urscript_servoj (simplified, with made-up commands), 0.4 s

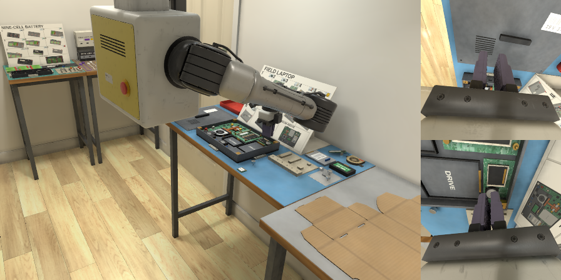R joints 66 19 -86 87 68 -85 -32, 519 -40 72, 0 0 -100, 98 18 0, 5. L joints 97 68 -122 111 83 -65 -51, 439 392 125, 0 0 -100, 100 -8 0, 15. Torso joints 376. Base. Camera -433 -840 624, 57 70 -44, 79 -62 3
right: servoj([1.1499, 0.3368, -1.5038, 1.5234, 1.1799, -1.4811, -0.5576])
right: rq_move(240)
left: servoj([1.6867, 1.1940, -2.1212, 1.9380, 1.4468, -1.1403, -0.8918])
left: rq_move(214)
set_torso([0.376])
set_base([0.000, 0.000, 0.0000])

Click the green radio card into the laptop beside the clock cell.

right: servoj([1.1449, 0.3511, -1.5035, 1.5561, 1.1752, -1.4864, -0.5321])
right: rq_move(175)
left: servoj([1.6861, 1.1942, -2.1217, 1.9388, 1.4459, -1.1399, -0.8908])
set_base([0.000, 0.000, 0.0003])
